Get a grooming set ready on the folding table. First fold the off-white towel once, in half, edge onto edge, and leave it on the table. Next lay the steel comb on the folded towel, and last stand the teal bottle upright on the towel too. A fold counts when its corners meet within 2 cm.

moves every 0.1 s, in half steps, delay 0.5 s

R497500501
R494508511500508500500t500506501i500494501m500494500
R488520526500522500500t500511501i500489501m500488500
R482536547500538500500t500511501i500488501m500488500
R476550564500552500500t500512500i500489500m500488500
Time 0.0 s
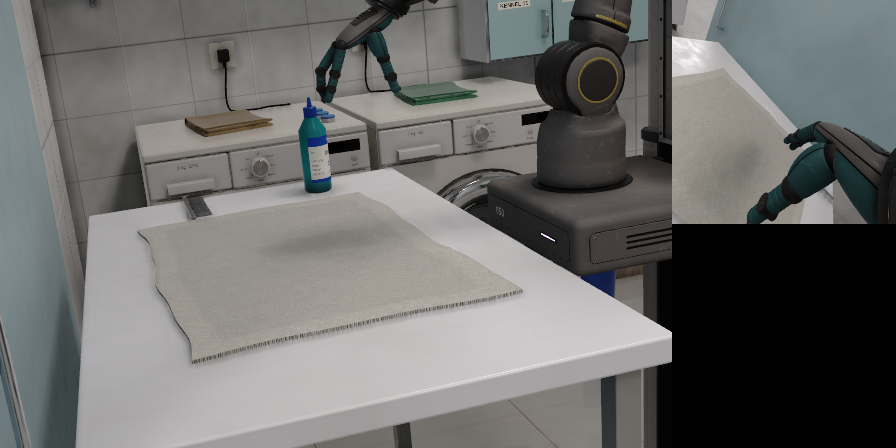C517 R504544554500600500403500475081t513490603i518589604m503590605e604488580

R473560578500562500500t500504500i500498500m500499500
R472564581500568500500t500514500i500492500m500495500
R475564585500570500500t500503500i500497500m500496500
R477562583500572500500t500508500i500495500m500496500
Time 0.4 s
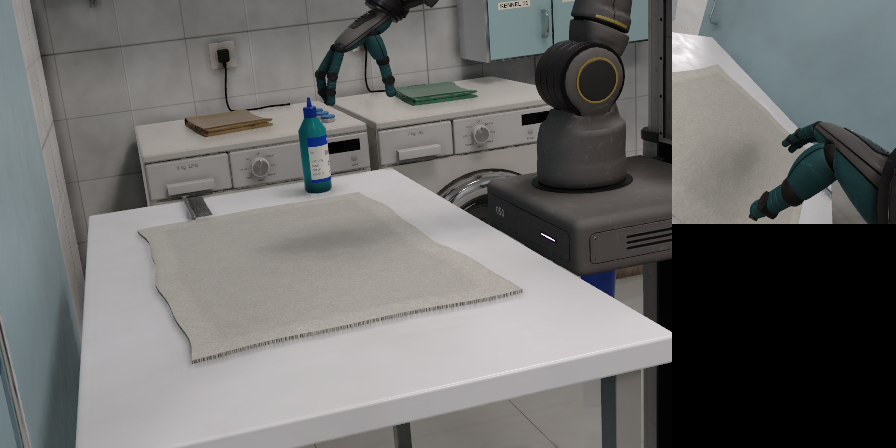C517 R503547557500600500401500484067t513499605i518579606m503580605e604488578

R481558585500572500500t501519497i500488499m500492499
R486556584500572500500t500498500i500500499m500499500
R490552584501572503500i500503500
R497548582501572503500
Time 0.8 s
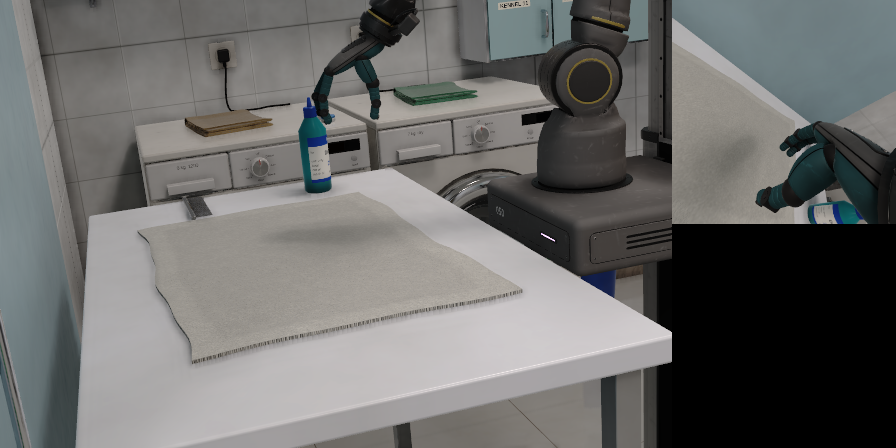C517 R499555568500600500401500515052t513509605i518572606m503574605e601487573

R503544582501572503500
R510542583500572500500
R512550581500570500500
R512564575500566500500
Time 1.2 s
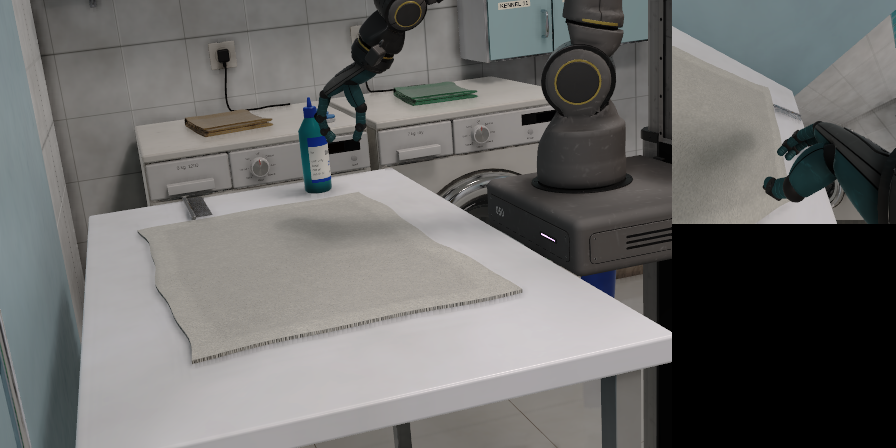C517 R497565582501600500415501552038t513517604i518566605m503569605e592485569

R510574559502552501500
R507572539502534501500
R503556520502518501500
hold
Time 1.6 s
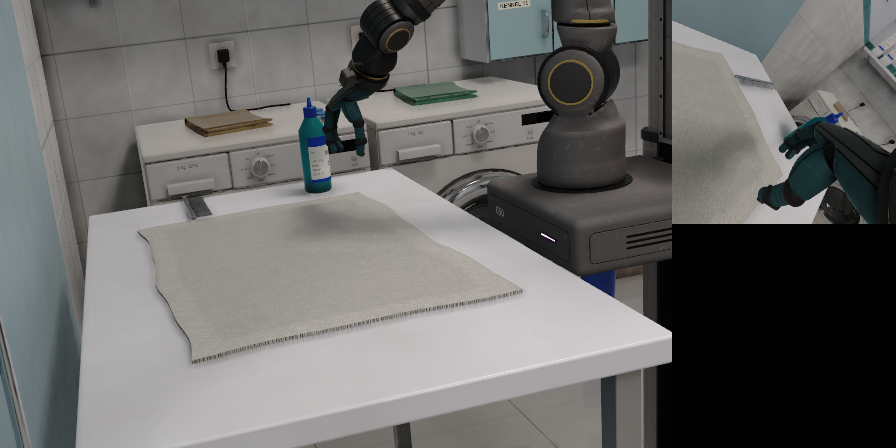C517 R497573595500600500442501581050t513508605i518570606m503571605e583485571

hold
hold
hold
hold
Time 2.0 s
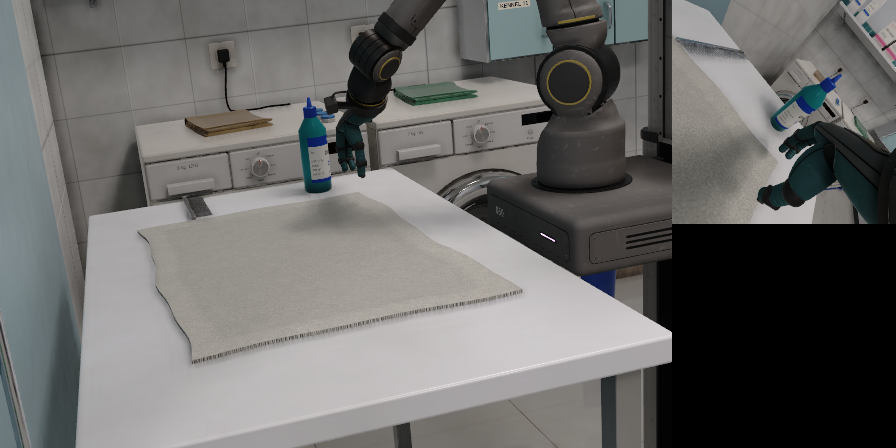C517 R499584604500600500466500594050t513508605i518570606m503571605e571486577

R500502500
R499506502500498500500
R499510502500496500500
R499512502500494500500
R499512502498494499500
R500512500498494499500
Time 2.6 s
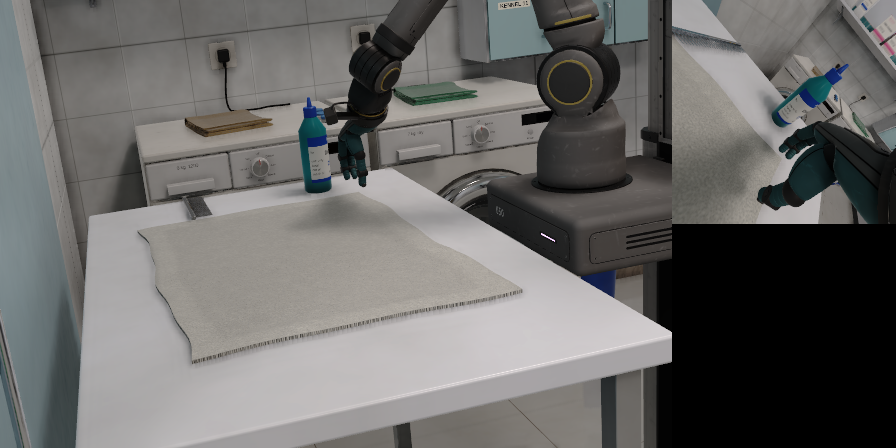C517 R499586605500600500468500595050t513508605i518570606m503571605e568487579

R499514502500494500500
R499514502500494500500
R497514501
R498512499
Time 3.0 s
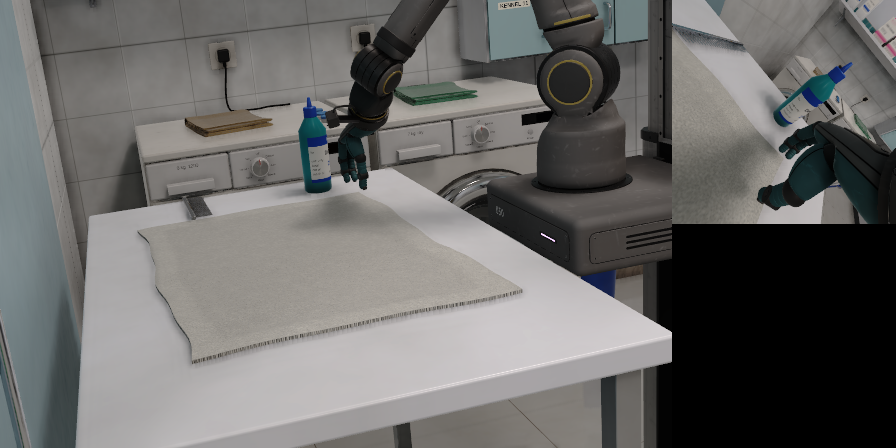C517 R499588605500600500466500594050t513508605i518570606m503571605e568487579

R498512499499498502500
R500512500
R500512500
R500514500
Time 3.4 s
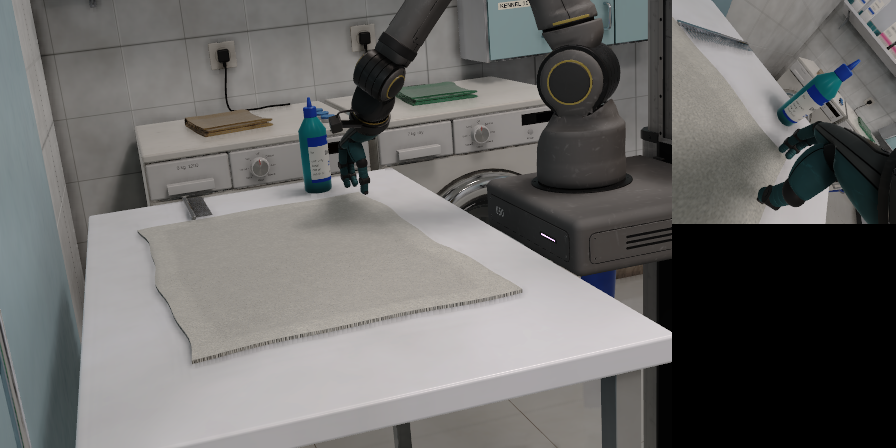C517 R499590605500600500463500593050t513508605i518570606m503571605e567487580

R498514499
R497514501
R497512501
R500500500
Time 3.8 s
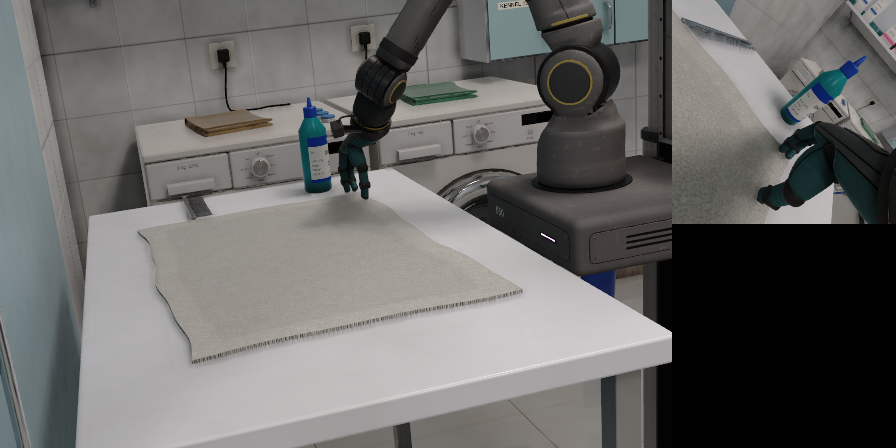C517 R499592605499600500462500593050t513508605i518570606m503571605e565488581

hold
hold
hold
hold
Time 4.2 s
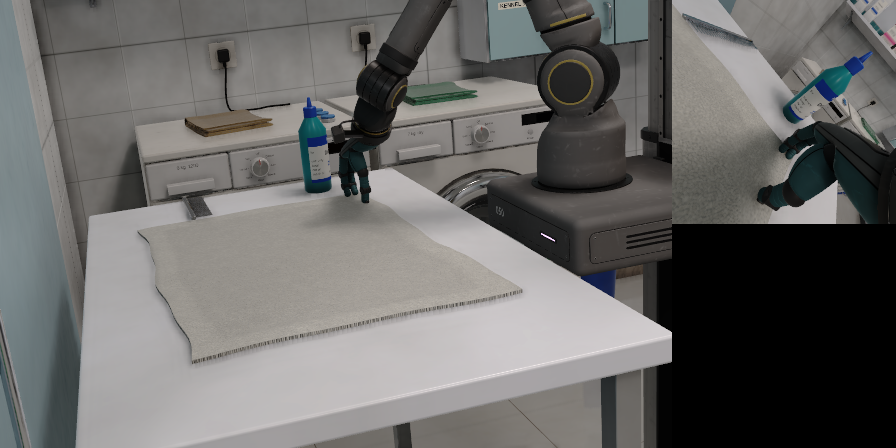C517 R499594605499600500462500593050t512508605i518570606m503570605e564488582

Ri500501499
Rt500502499i500499499m500498500
Rt500505500i500495500m500495500
R501504496
R502504494t500505500i500495500m500495500
R503504493t500504500i500495500m500495500
R503504493t500504500i500495500m500495500
R501504492t500504500m500495500
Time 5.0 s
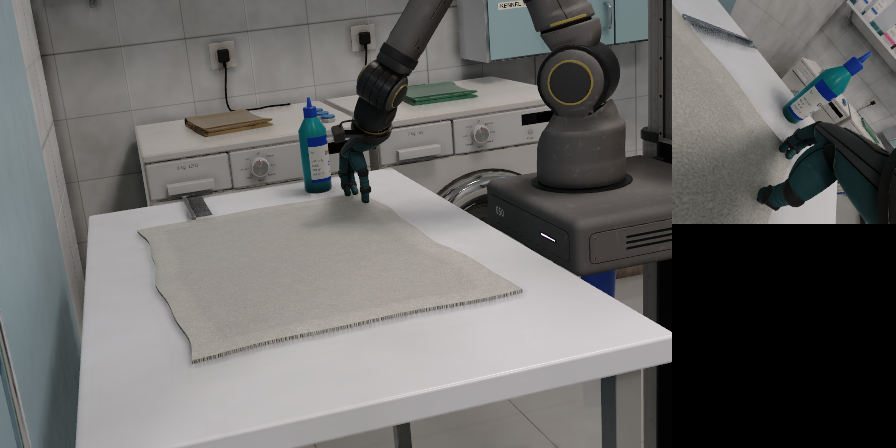C517 R499594605499600500462500593050t513508605i518570605m503571605e564488581

R502504490t500504500i500495500m500495500
R504504491t500504500i500495500m500495500
R504504491t500504500i500495500m500495500
R504506491t500504500i500495500m500495500
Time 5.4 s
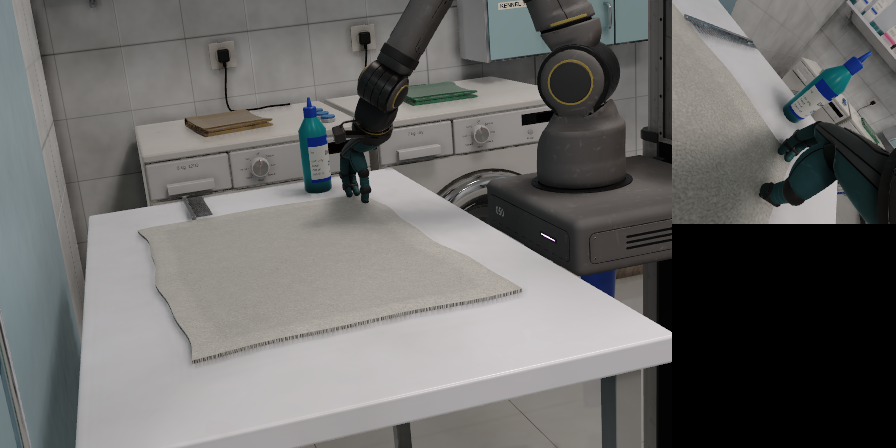C517 R500594604499600500462500592040t513513604i518565605m503565605e564488581

R504506491t500504500i500495500m500496500
R504504491t500504500i500495500m500496500
R504504491t500503500i500495500m500496500
R504506491t500503500i500495500m500496500
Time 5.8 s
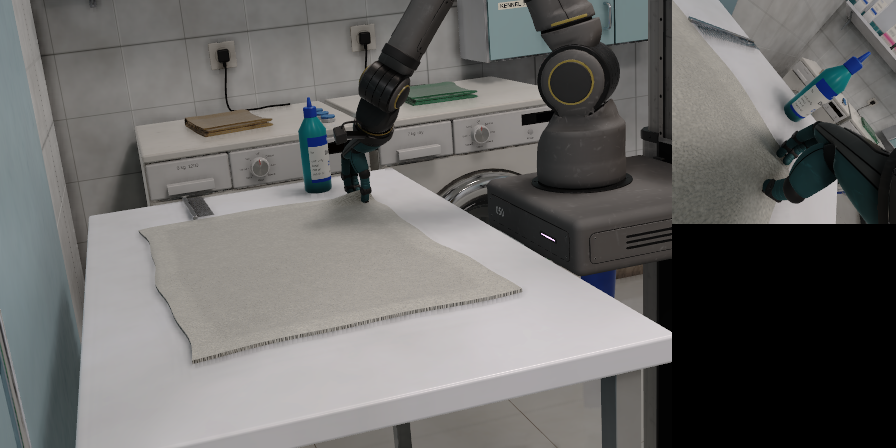C517 R500594603499600500462500593029t512518604i518560605m504559605e564488581

R504506491t500503500i500495500m500496500
R504506491t500503501i500495500m500496501
R504504491t500503501i500494500m500496501
R504506491t500503500i500494499m500495500
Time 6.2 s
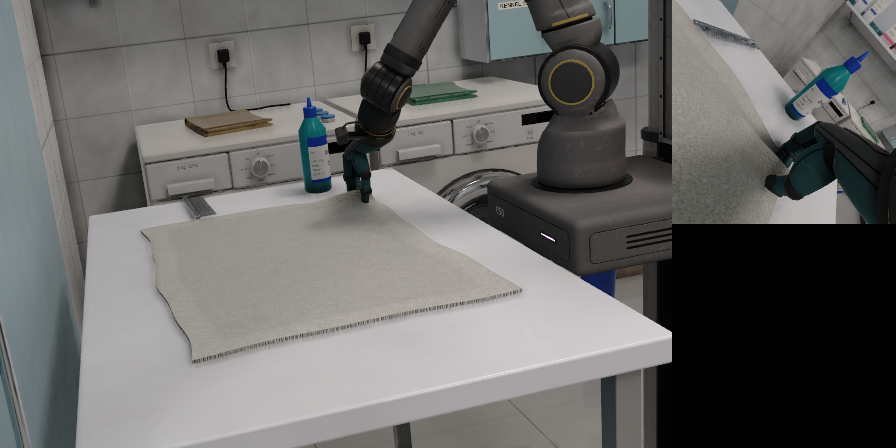C517 R501594602499600500462500593018t513524604i518554605m504553605e565488580

Rt500505500i500494500m500494500
Rt500505500i500494500m500494500
Rt500506500i500493499m500499500
R501506498t501507498m500497498
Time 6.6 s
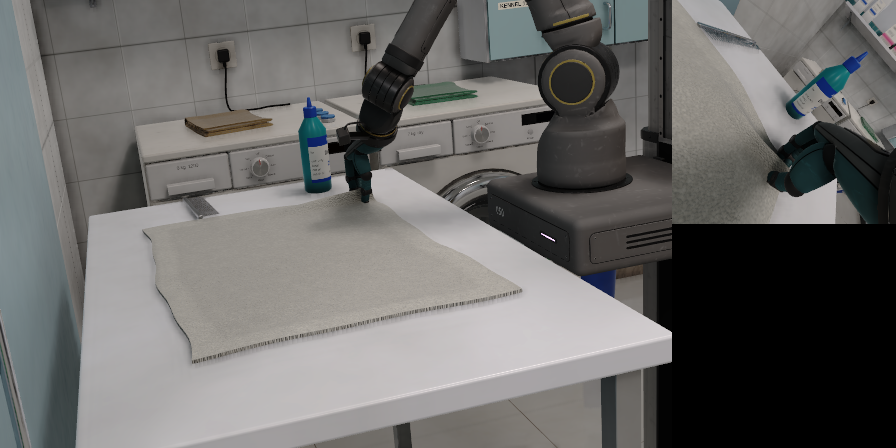C517 R501594600499600500462500593008t513528604i518549606m504549605e565488580

Rt502519493i498486494m500492496
Rt504530486i497479490m501488494
Rt505534483i498476488m501487494
R500504500
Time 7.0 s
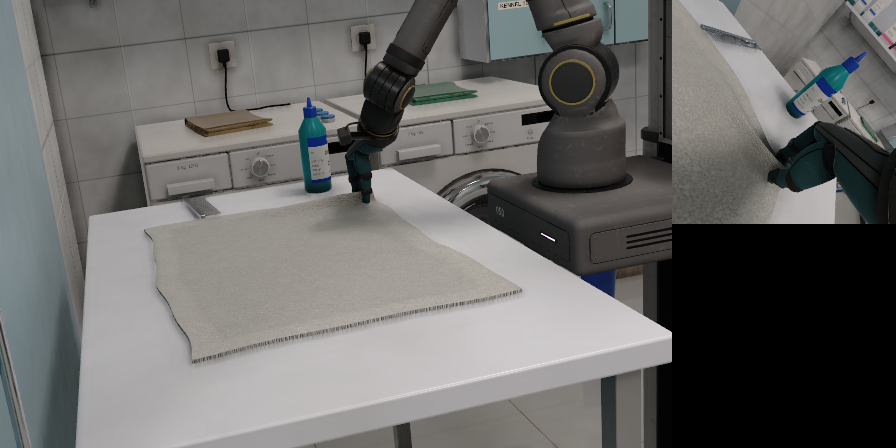C517 R502594600499600500462500593004t512529605i518545606m504545606e565488579

hold
Rt505534482
Rm502488493
R498498499
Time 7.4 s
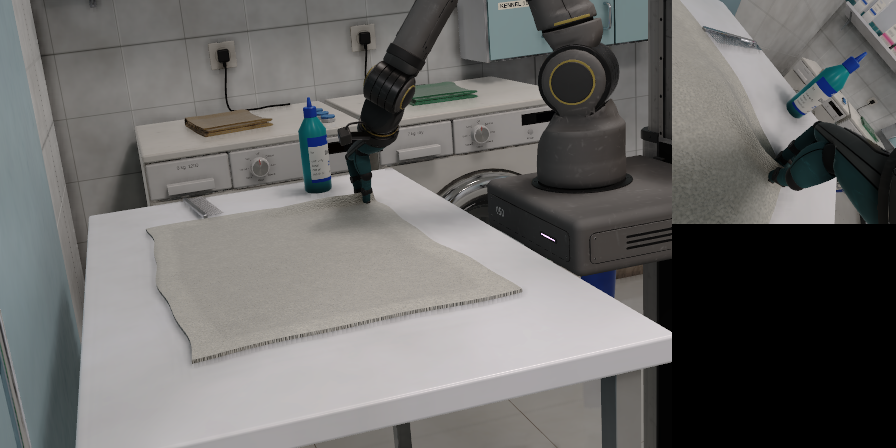C517 R502594599499600500462500593001t512530605i516544606m504544606e566488579

R498494499
R502482494
R508462479501502498500
R519440460
R526420441501504498500
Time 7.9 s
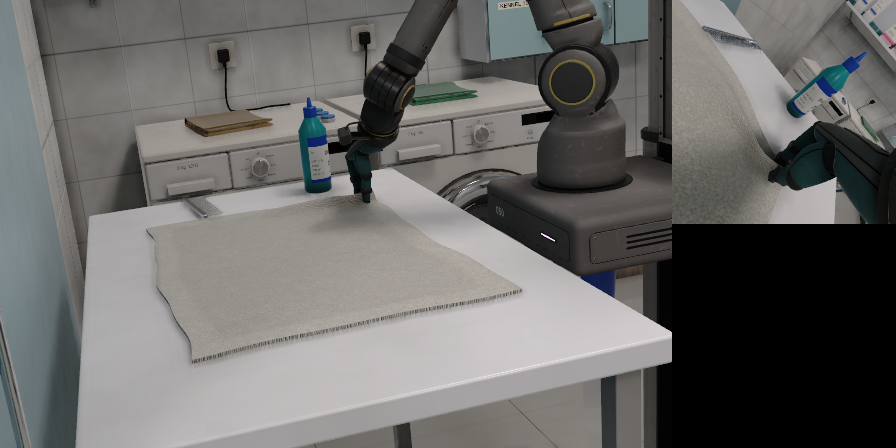C517 R502594599499600500462500593000t512530605i518543606m503543606e566488579

R530406430500504500500
R534400425500506500500
R536398422
R535398419499504497500
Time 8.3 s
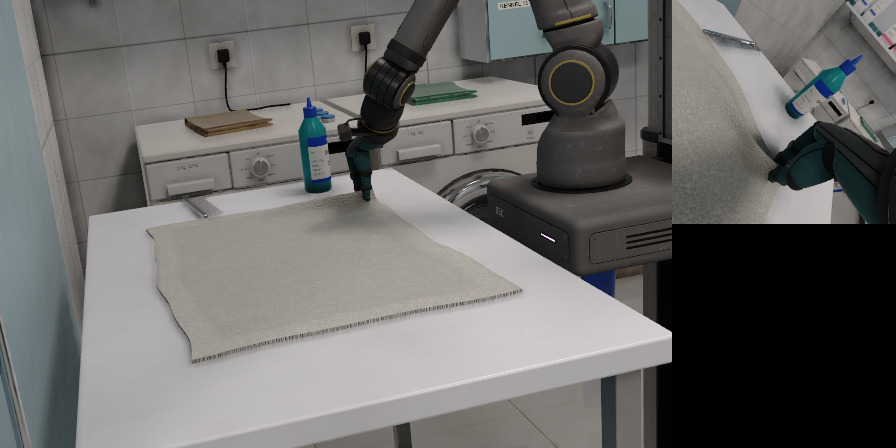C517 R502591598500600500462500593000t512530605i518543606m503543606e568487578

R534400415499504497500
R533402412
R534408408
R535414402
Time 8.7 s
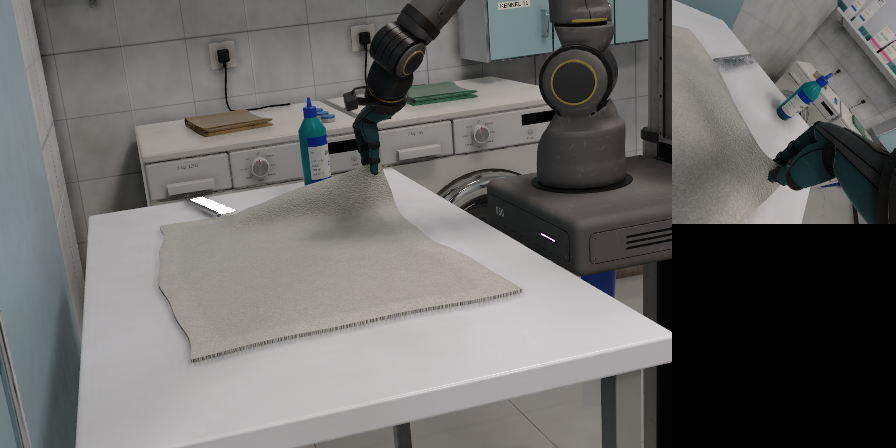C517 R507577588499600500465499594000t512530605i518543606m503544606e582485571

R537426396
R538442388
R540460382
R542478377
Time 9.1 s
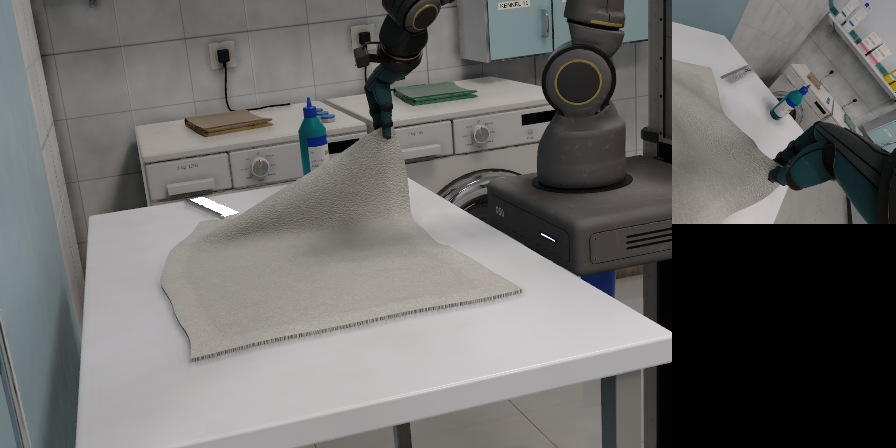C517 R512561575500600500467500594000t512530605i518543606m503544606e595486566

R542496375
R542514377
R542534381
R540552387
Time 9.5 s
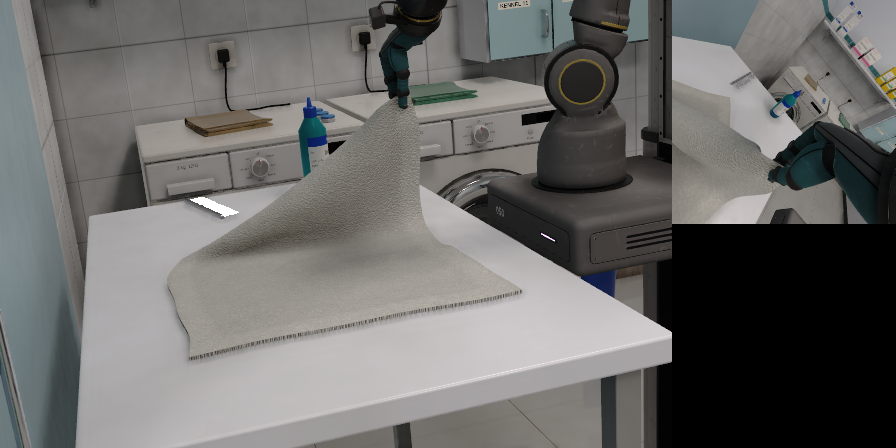C517 R519548556500600500467500594000t512530605i518543606m503544606e599487566

R535568394
R532582403
R528594412
R527606422
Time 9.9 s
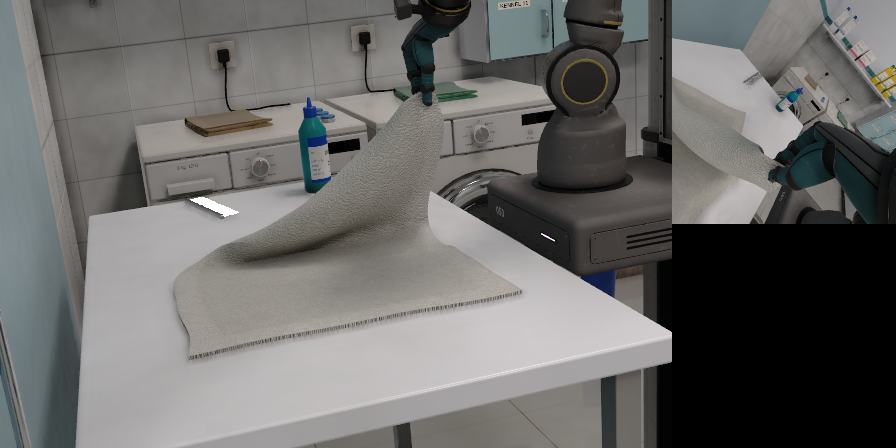C517 R525547538500600501467499594000t512530605i518543606m503544606e593486566

R525614434e415554430
R519622449
R513618464
R508602479
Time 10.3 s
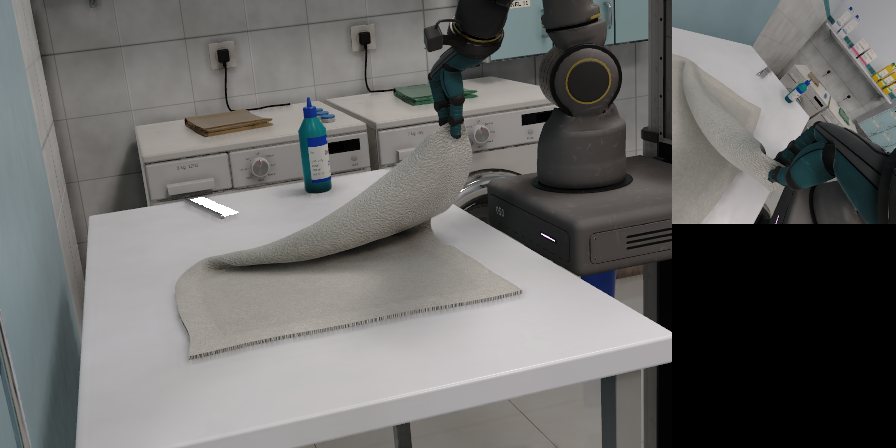C517 R532558519500600501467499594000t512530605i518543606m503544606e564489564

R504576489
R501544496
R500520500
hold
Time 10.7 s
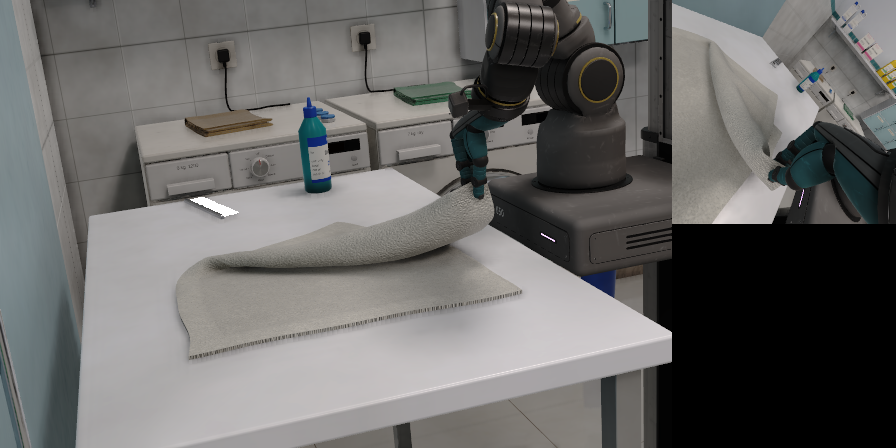C517 R536577508500600501467499594000t512530605i518543606m503544606e552497553

hold
hold
hold
hold
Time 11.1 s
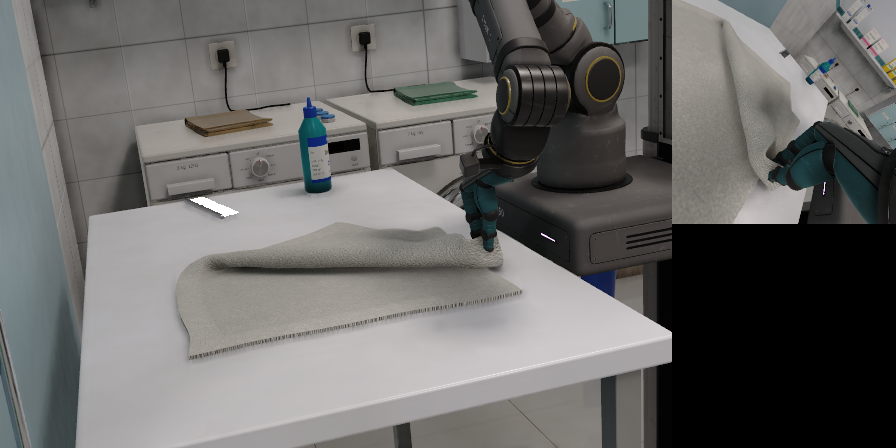C517 R536589506500600500467500594000t512530605i518542606m503544606e548502549

hold
R497498503t503525488i499486493m501494496
Rt501502498i500506500m500510500
Rt501481500i501524501m500525501
R499498502t501476500i501526500m500521500
R499492502t501476500i501523499m500515499
R496468505501496498500t500488499i500511498m500508498
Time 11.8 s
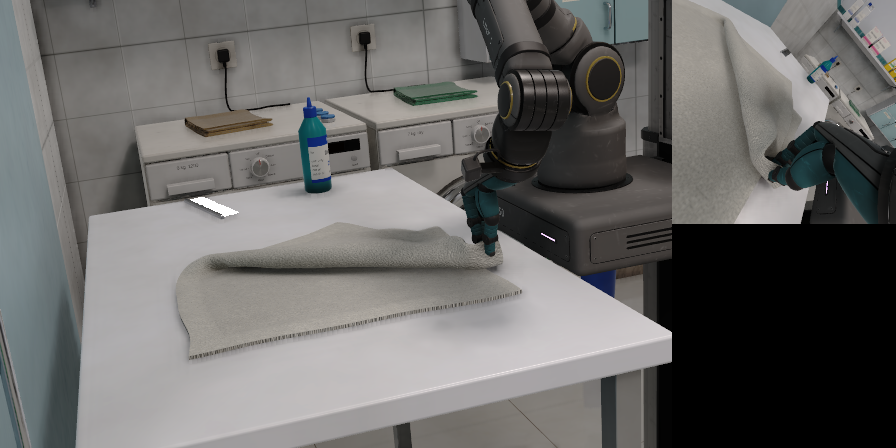C517 R537589506500600500467500594000t512531605i517543606m504544606e548502549

R489442513500490496500t500497499i500504499
R472426530500470489500e530458556
R454424549500450483500t500501500m500501500
R438440564500434477500
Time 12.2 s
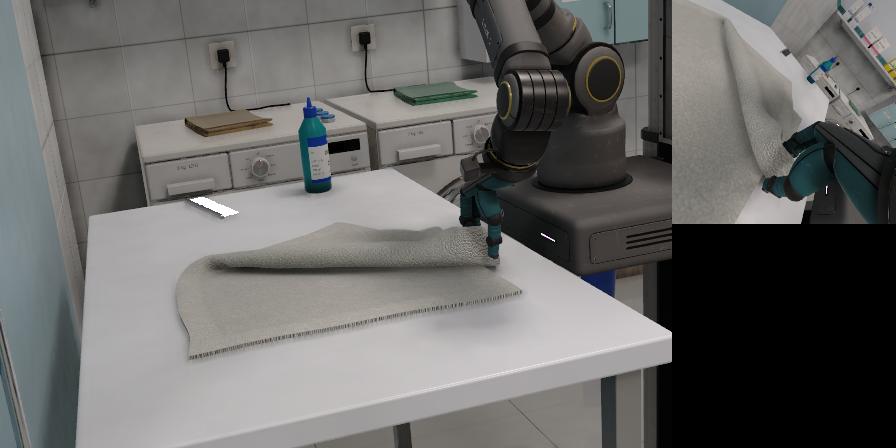C517 R537589506500600500467500594043t513511605i518567606m504566606e548502549

R430458572502424473500i500499500
R429472576502420473500
R429480576501418475500
R430484574498418478500
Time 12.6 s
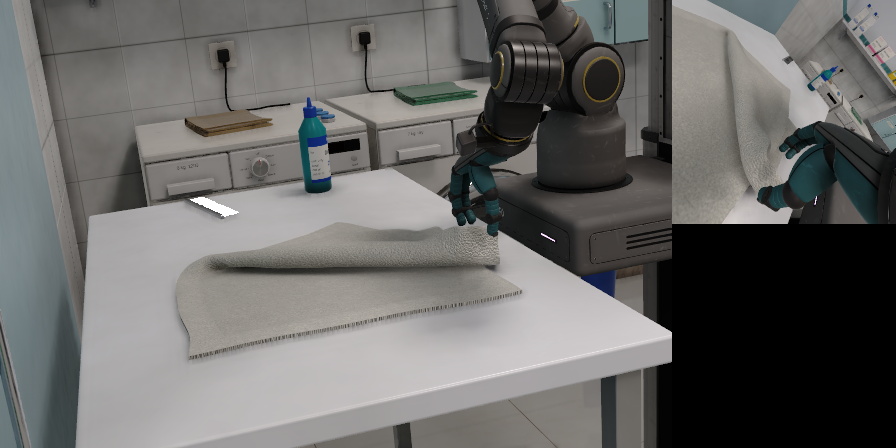C517 R533579509505600500455502589050t513508604i518571605m504571605e553496556

R432490573497418480500
R434494574494416483500
R434496574492416488500
R433498571486416493500
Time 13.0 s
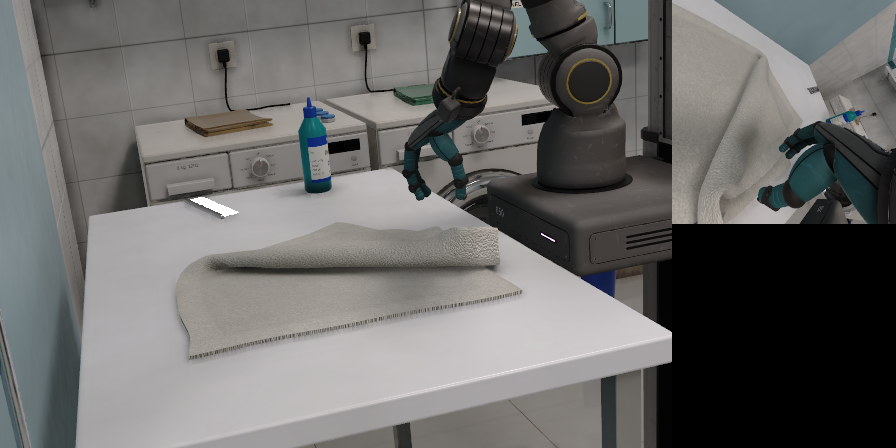C517 R524573519518598504426510567050t513508604i518571605m504571605e561490566

R434500569482416497500
R437504566478416500500
R441506567477418504500
R441512567474418507500
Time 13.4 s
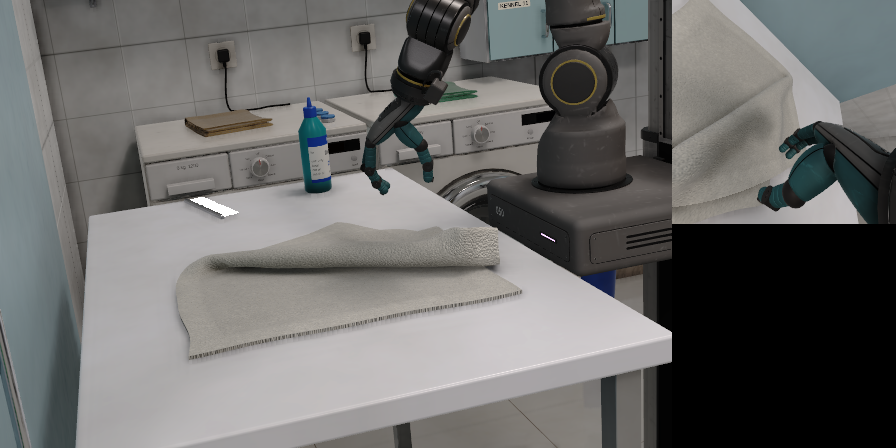C517 R513572533526596512405523522050t513508604i518570605m504571605e581485567

R439520571474420512500
R433536575474424518500
R433548577476434523500
R442554568482452525500
